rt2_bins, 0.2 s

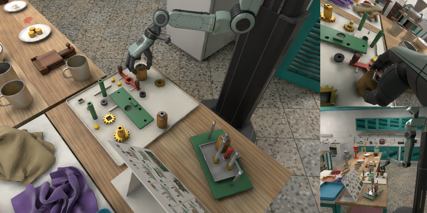R 481 -241 67, 2 7 -100, 97 -23 0, 50, tips 20 22 148, 30 91 150, 8 91 150, -13 48 77. Base. Camera 885 490 823, -36 -50 -79, -81 58 0

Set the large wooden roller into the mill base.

0 128 128 130 128 128 128 178 128 130 128 128 125 127 128 124 127 128 128 127 128 128 128
